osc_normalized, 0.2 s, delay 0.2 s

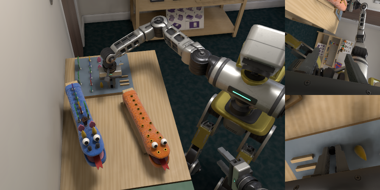R 220 -612 36, 0 0 -100, 75 -66 0, 14. L 328 57 202, -44 -84 -31, -15 -27 95, 56. Base. Camera 887 134 1107, -51 -41 -76, -63 78 1

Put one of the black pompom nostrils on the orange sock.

[0.042, 0.088, 0.173, 0.000, 0.000, 0.000, 0.99, 0.000, 0.000, 0.000, 0.000, 0.000, 0.000, -0.02, 0.000, 0.000, 0.000]
